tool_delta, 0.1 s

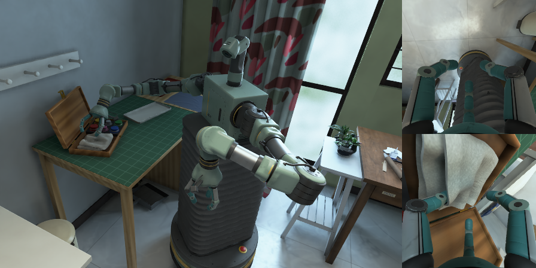R -504 750 1190, -22 72 -66, -12 -69 -71, 74, tips 0 -45 147, 39 23 147, -39 22 146. L 65 642 652, 0 100 0, -100 0 -5, 48, tips 0 32 146, 28 -16 147, -28 -16 147. Base. Camera 817, 4 51 86, 100 -8 0

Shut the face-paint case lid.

R484496497507499499501t500501500i500500500m500500500 L500500500500500500501t500500500i500500500m500500500 B500500500
